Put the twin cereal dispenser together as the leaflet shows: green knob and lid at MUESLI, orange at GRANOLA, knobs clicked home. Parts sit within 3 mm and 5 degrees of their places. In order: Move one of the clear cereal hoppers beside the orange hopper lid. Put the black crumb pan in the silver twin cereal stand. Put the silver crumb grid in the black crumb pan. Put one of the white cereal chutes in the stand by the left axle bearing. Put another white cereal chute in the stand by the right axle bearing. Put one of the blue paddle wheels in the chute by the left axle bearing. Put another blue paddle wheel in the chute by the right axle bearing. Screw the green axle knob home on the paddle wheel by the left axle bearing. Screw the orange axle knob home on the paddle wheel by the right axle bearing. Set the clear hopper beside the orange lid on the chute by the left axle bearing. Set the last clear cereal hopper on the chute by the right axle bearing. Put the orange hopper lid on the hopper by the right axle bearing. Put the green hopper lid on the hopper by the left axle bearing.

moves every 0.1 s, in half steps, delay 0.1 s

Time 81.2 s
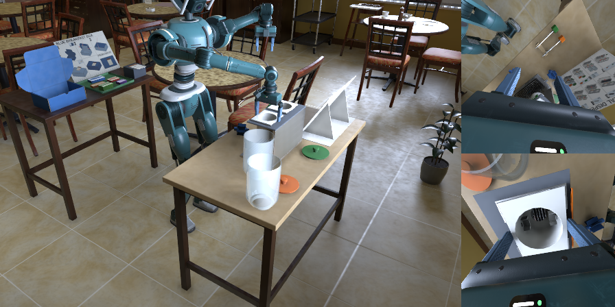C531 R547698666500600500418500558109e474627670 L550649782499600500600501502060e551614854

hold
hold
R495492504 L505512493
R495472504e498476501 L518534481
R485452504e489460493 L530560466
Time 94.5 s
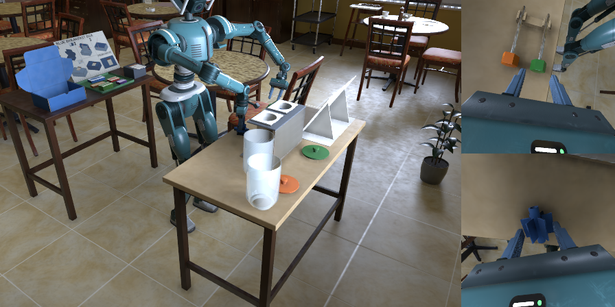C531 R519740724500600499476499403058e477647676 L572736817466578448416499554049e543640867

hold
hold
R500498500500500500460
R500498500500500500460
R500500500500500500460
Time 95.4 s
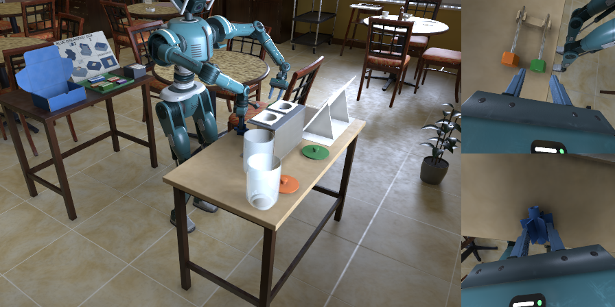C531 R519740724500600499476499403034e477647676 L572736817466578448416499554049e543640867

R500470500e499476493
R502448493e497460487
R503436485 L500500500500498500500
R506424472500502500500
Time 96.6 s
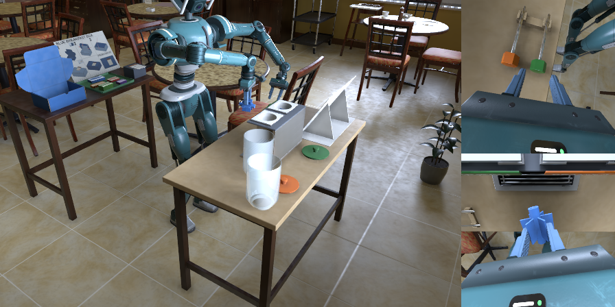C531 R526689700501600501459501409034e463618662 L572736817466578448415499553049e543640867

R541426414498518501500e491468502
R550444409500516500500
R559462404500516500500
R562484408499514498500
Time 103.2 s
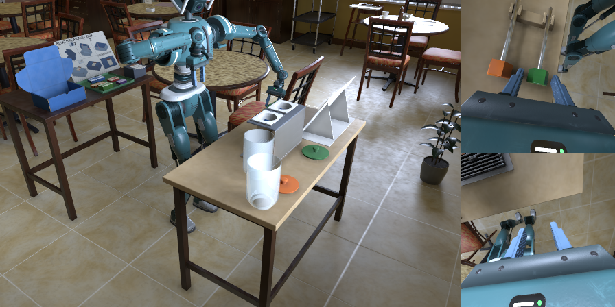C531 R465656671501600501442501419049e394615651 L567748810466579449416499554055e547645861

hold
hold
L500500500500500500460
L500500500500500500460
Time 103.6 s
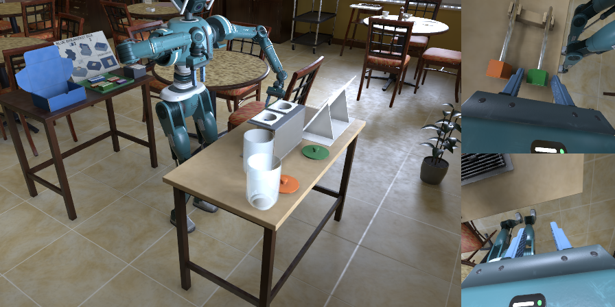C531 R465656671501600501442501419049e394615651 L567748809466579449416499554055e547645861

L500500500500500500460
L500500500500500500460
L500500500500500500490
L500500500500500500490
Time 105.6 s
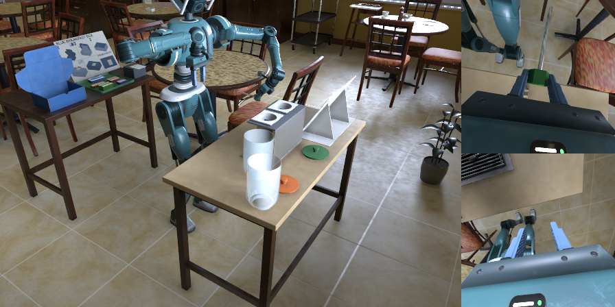C531 R465656671501600501442501419049e394614651 L542724793456579543570500572038e561641833

L471492467500584500500
L474490464500584500500
L479492463501584502500
R500500500 L481492459501584502500
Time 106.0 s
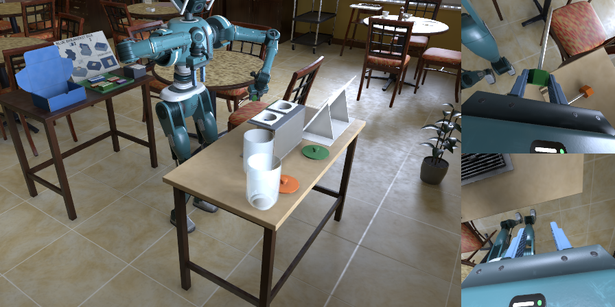C531 R465656671501600501442501419049e394614651 L537722785494579561600500509038e564641813

L481492456500584500500
L480492452500586500500
L482492448500584500500e482492412
L484490444500584500500e480482417
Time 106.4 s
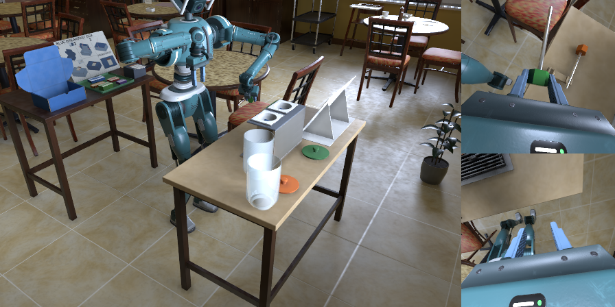C531 R465656671501600501442501419049e394614651 L534721776527579555590500456038e561641795

L484488441500584500500
L484488438500586500500
L483486434500586500500
L485484430500584500500
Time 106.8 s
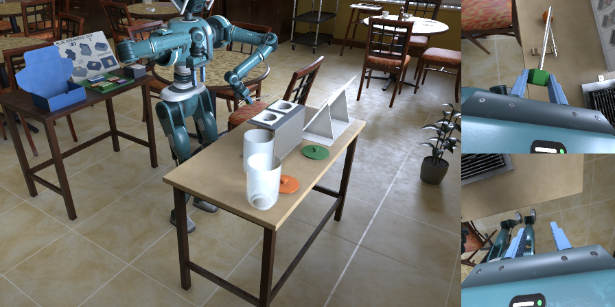C531 R465656671500600501442501419049e394614651 L531718762554579528546500411038e556637780

L486484427500584500500
L485484423500584500500
L484482418500584500500
L484480418500582500500
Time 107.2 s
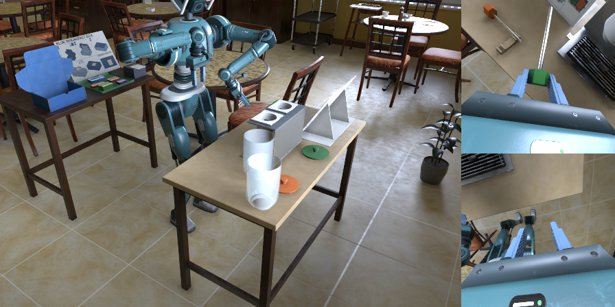C531 R465656671501600501442501419049e394614651 L528715746561579492486500401038e552628772

L487480426500570500500
L494484441500554500500
L498488458500534500500
L500494477500518500500
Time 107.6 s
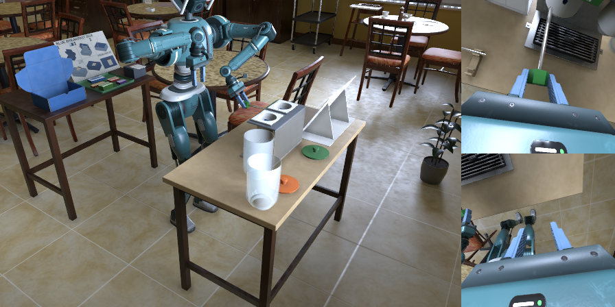C531 R465656671501600501442501419049e394614651 L526712733552579468448500415038e551620771

L500498490500508500500
hold
hold
hold
hold
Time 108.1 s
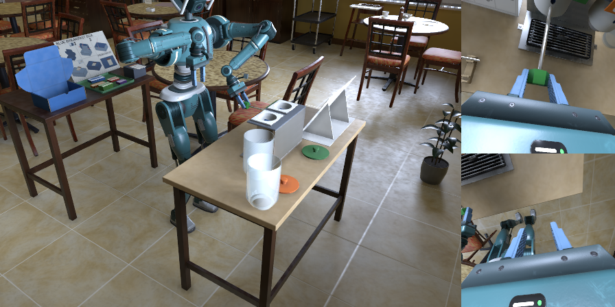C531 R465656671501600501442501419049e394614651 L526711732551579466445500417038e551619772

hold
L508498494
L513496487498500501500
L514498486
L513500490
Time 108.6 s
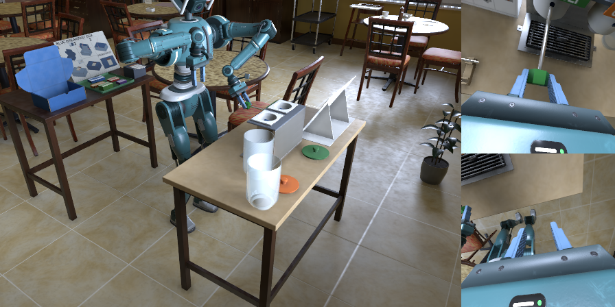C531 R465656671501600501442501419049e394614651 L528711730550579466445499417038e551618773

L511498491
L509498493
hold
hold
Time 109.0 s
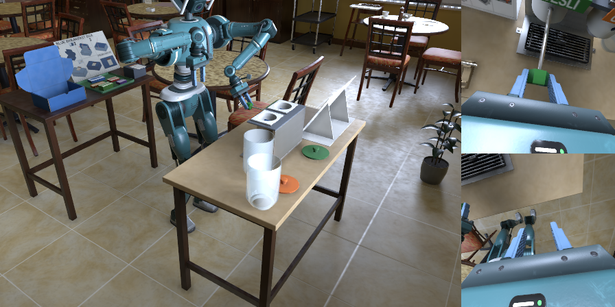C531 R465656671501600501442501419049e394614651 L530711728550579466445500417038e552618774

hold
L511500494
L520500487
L532500480
L536500474
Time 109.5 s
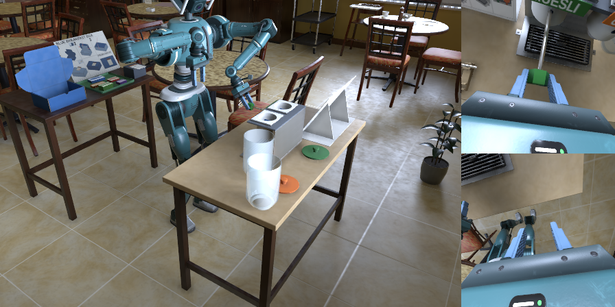C531 R465656671501600501442501419049e394614651 L533711726550579466445500417038e552617775

L540500471e510502515
L540500471e513512520
L542500472e512512518
L543500471e508506514
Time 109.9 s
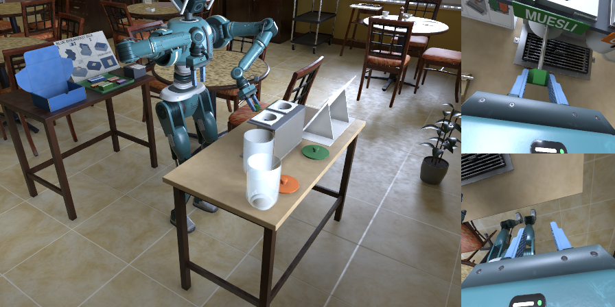C531 R465656671501600501442501419049e394615651 L542711721551579466445500417038e555619778

L542498469e510512515
L540498471e512520518
L536500474e507516509
R500500500 L529500479e504504505
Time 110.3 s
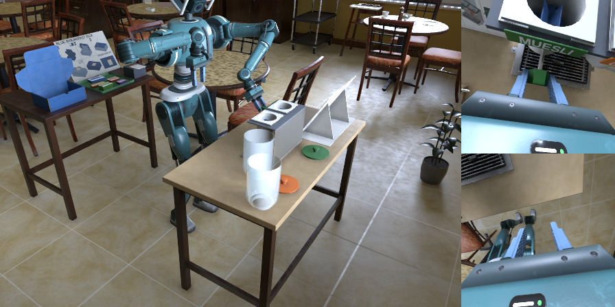C531 R465656671501600501442501419049e394614651 L550711715550580466445500417038e556621781

L522500483
L518500488
L513498490
L517498489
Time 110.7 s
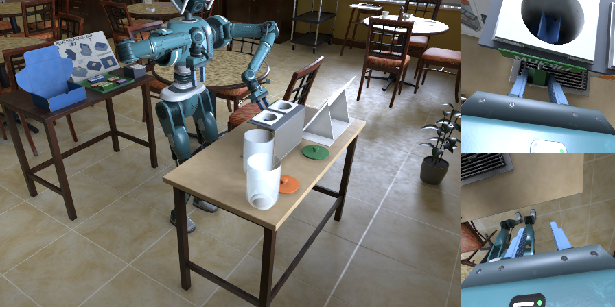C531 R465656671501600501442501419049e394614651 L554712712550580466445500417038e556622781

L518498488
L520498487
hold
hold
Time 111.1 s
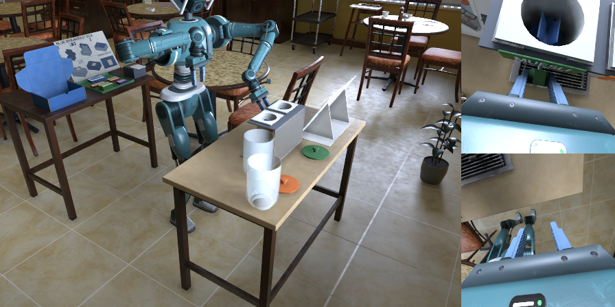C531 R465656671501600501442501419049e394614651 L554711712549580467445500417038e556622781

L511500491
L505500496
L500500500
L495500504
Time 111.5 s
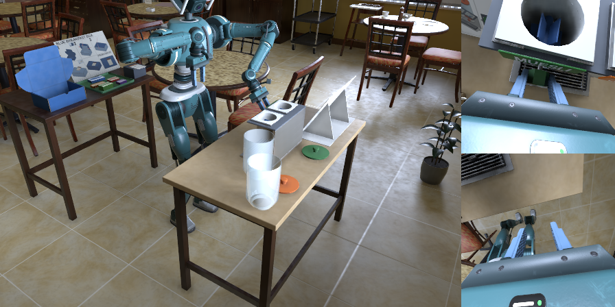C531 R465656671501600501442501419049e394614651 L554711712550580467445500417038e557622781

L494500505
L492500503
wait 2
L498498501
hold
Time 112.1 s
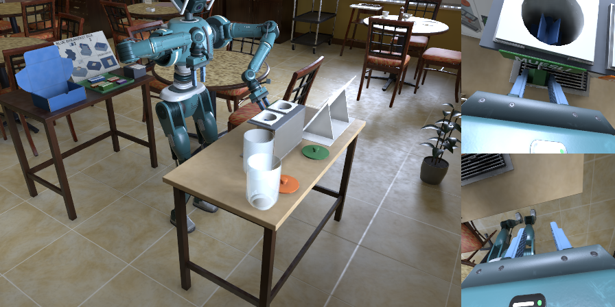C531 R465656671501600501442501419049e394614651 L554711712550579466445500417038e557622781

hold
hold
L500500500
hold
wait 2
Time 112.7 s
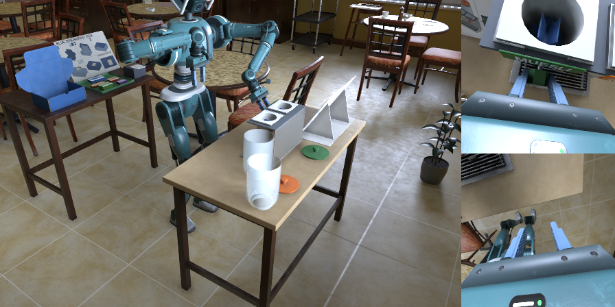C531 R465656671501600501442501419049e394614651 L554711712550579466445500417038e557622781

L500500500500500500516
hold
hold
hold
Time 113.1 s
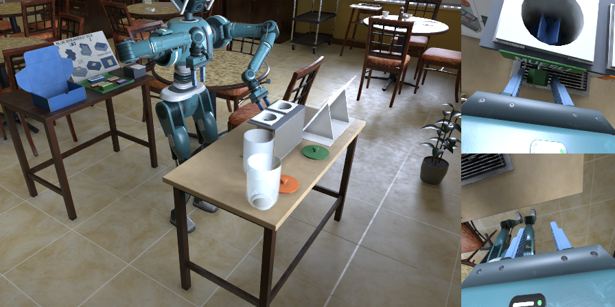C531 R465656671501600501442501419049e394614651 L554711712550579466444500417054e557622781

L497496502
L482478512
L469462522
L468456528500494500500
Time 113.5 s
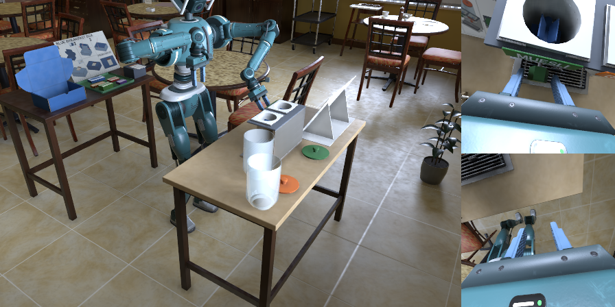C531 R465656671501600501442501419049e394614651 L551707714550579466444500417054e557619783

L470460534500484500500
L471472551500464500500
L469482570500444500500
L467490587500428500500
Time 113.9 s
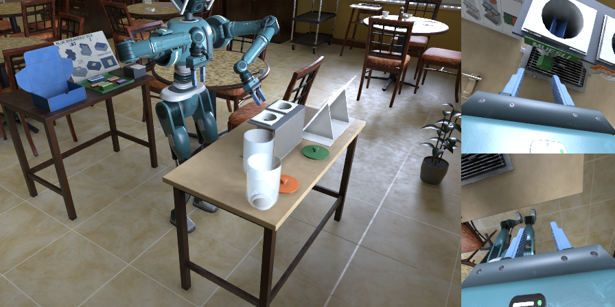C531 R465656671501600501442501419049e394614651 L544701725557579479466499406054e556616782

L466496596500418500500e490520475
L468508594500414500500
L472518591500414500500
L478532581500414500500
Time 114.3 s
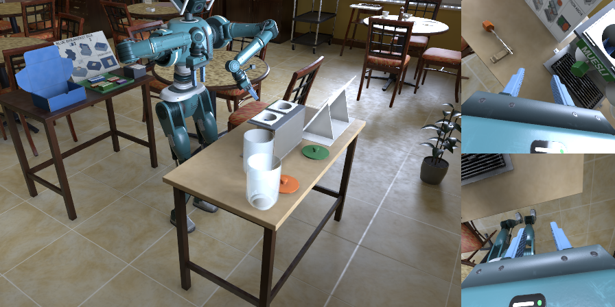C531 R465656671501600501442501419049e394615651 L537701744559579514525499403054e555622779

L483542572500414500500
L490552559503414500500
L500558548501414502500
L507562541500414500500
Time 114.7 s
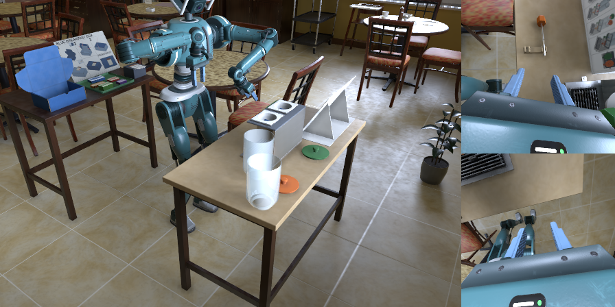C531 R465656671501600501442501419049e394615651 L535713759535579550582499443054e557635782

L513560536500414500500
L519554534500416500500
L526550533500418500500
L530544535500418500500e513526558
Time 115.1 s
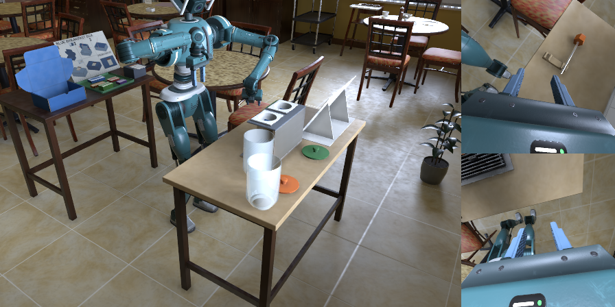C531 R465656671501600501442501419049e394615651 L539724765504579562600499494054e560644792

L533540535498416501500e513518568
L535532534498416501500
L537528537500416500500
L541522539500416500500
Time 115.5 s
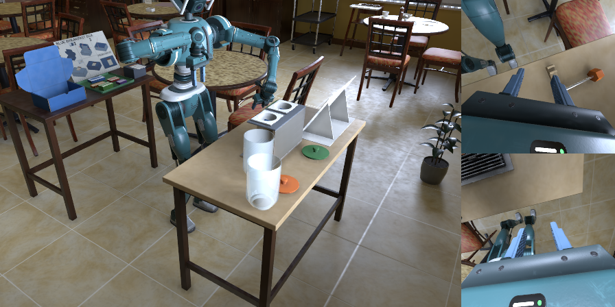C531 R465656671501600501442501419049e394614651 L546731773467578553584499554054e562648807

L542516540500416500500
L544512539500416500500
L547510540500416500500
L548508541498416501500
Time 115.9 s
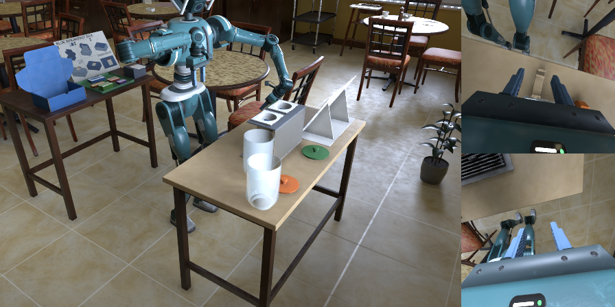C531 R465656671501600501442501419049e394615651 L555734781443578524537499593054e561649825

L552506543498416501500
L556504545500416500500
L560502547500416500500
L565502550500416500500
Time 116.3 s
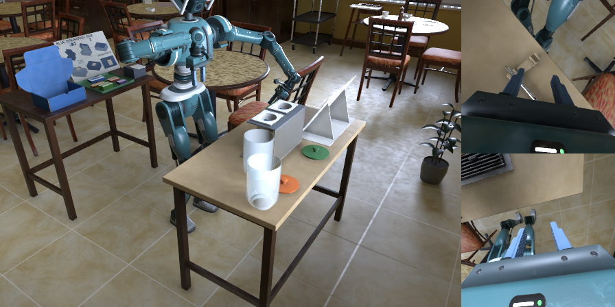C531 R465656671501600501442501419049e394614651 L566734790439578486476499597054e557648842

L569502555500416500500
L572502558500418500500e477484554
L570502557500428500500e480488542
L559506545499448498500
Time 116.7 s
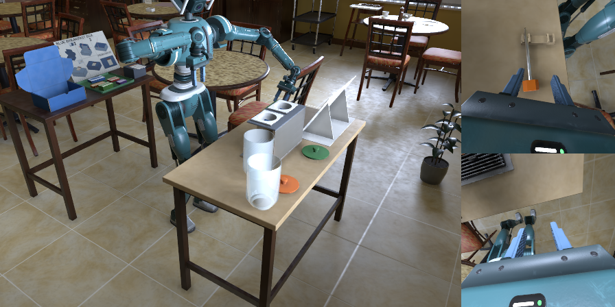C531 R465656671501600501442501419049e394614651 L583735804460578452423499564054e552646854

L540512532499468498500
L522510518500482500500
L511504507
hold
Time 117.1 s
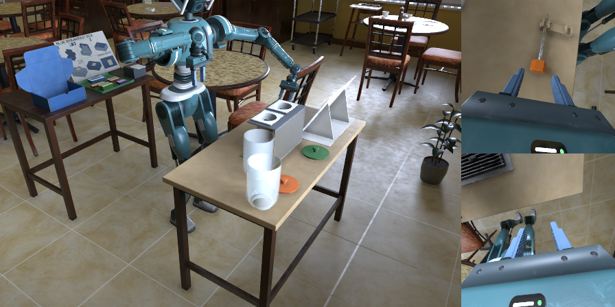C531 R465656671501600501442501419049e394614651 L587736807465578448416499555054e551647855

L499500498500500500500
hold
hold
L499504498
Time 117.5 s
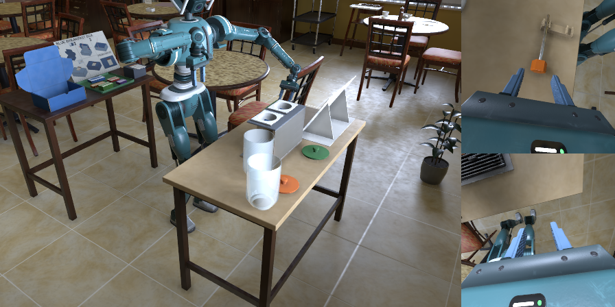C531 R465656671501600501442501419049e394614651 L587736807465578448416499554054e551647855

L491516492
L484530482
L481540476
L482540474
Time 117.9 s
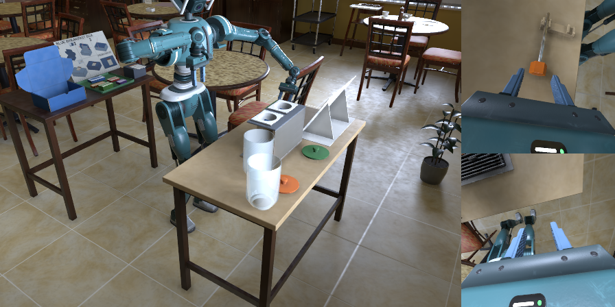C531 R465656671501600501442501419049e394614651 L584742804465578448416499555054e551650853

L484536477
L485530481
L491518489
hold
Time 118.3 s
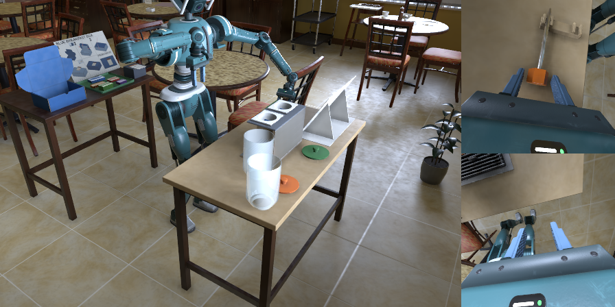C531 R465656671501600501442501419049e394614651 L581748800465578448416499555054e552653851

hold
L500500500
L500500500500500500460
L500500500500500500460
L500500500500500500460
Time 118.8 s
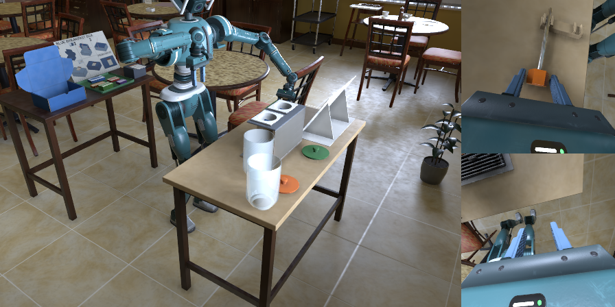C531 R465656671501600501442501419049e394614651 L582748800465578448416499554040e552653851

L500500500500500500460
L500498500
L500480500
L498460497500504500500
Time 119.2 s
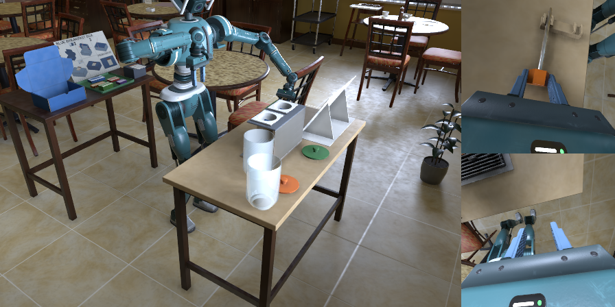C531 R465656671501600501442501419049e394614651 L582747800465578448416499555038e552652851

L484454490500516500500
L466456476500534500500
L445458462498552501500
L430458453498568501500
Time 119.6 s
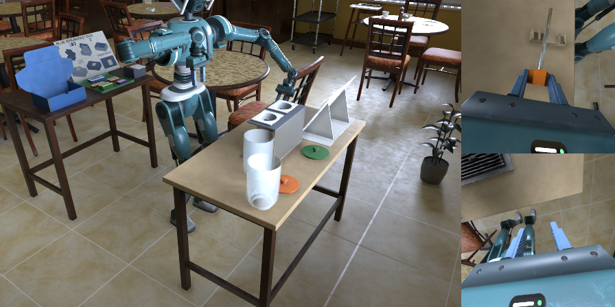C531 R465656671501600501442501419049e394614651 L575737795455578457431500572038e552647852

L422462452500578500500
L423466454500580500500e526490452
L428470458501580502500e527492440
L433472461500580500500e528492432
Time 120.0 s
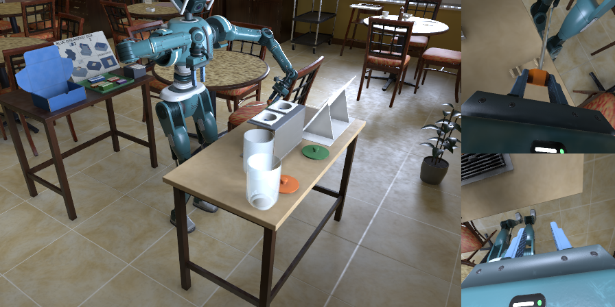C531 R465656671501600501442501419049e394614651 L559730785439578489482500598038e558646843

L436474464500580500500e522498431
L438476467498580501500e520498428
L441478468498582501500e518498419
L444482468500580500500e513502416
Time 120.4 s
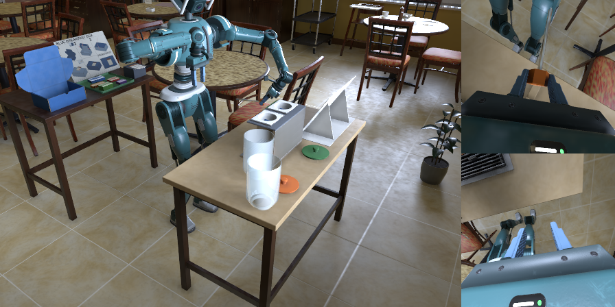C531 R465656671500600501442501419049e394615651 L546725778443578525540500592038e562645827

L444484468500580500500e507502413
L445486469500580500500
L448486470500580500500
L450488469498580501500
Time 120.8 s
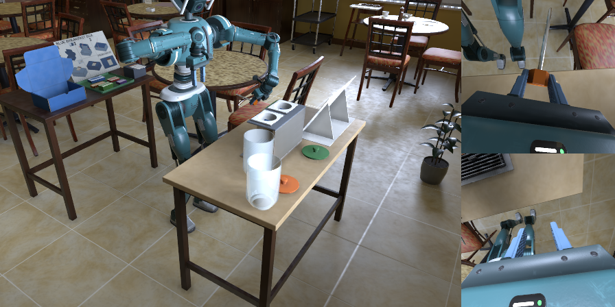C531 R465656671501600501442501419049e394614651 L535722772467578552585500553038e563645808

L451490467500580503500
L451492464500580500500
L452492459500580500500
L452492456500580500500
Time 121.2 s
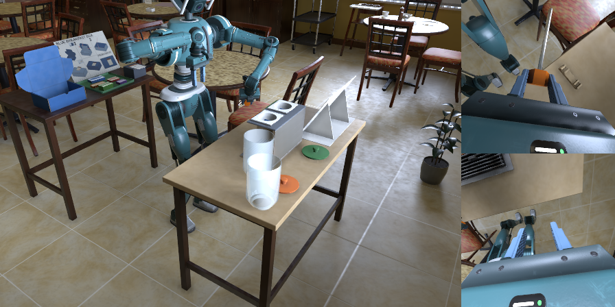C531 R465656671500600501442501419049e394614651 L525720764501579562600501497038e558646788

L456494451500580500500
L458494447498580501500e450488407
L460492440498580501500e441464404
L462492433498580501500e438460412
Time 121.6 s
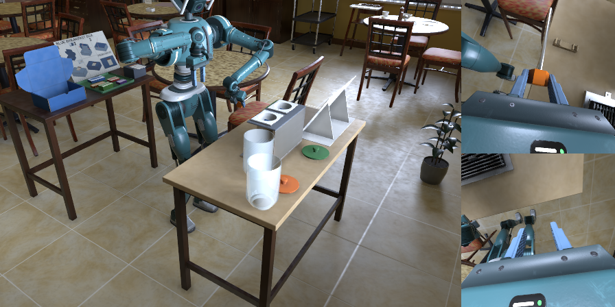C531 R465656671500600501442501419049e394614651 L516719752535579550581501441038e548642768

L467490426500580500500e435470424
L468488421500580500500
L471488416500580500500e451478454
L474486409498582501500e461480467
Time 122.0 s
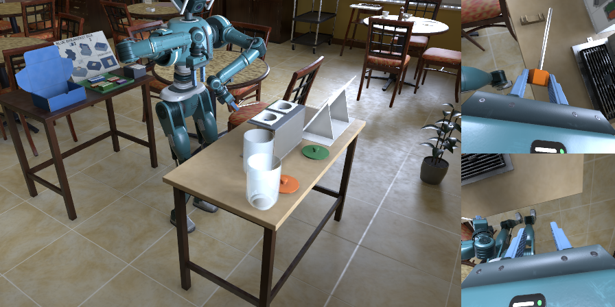C531 R465656671501600501442501419049e394614651 L509717736557579522534501406038e535637754

L476486402497582500500e466474473
L476484399497580500500e476484483
L477482393500580500500e495498497
L480482394500574500500e507508505
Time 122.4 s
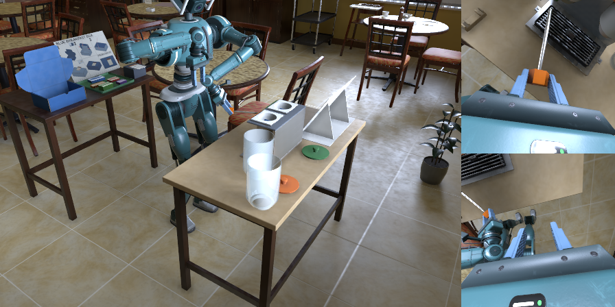C531 R465656671501600501442501419049e394615651 L505714714559579486476501403038e531634750

L490486411500558500500e512508508
L499490434498540501500e512502508
L502494460498522501500e505496503
L502496480497510500500e500496500
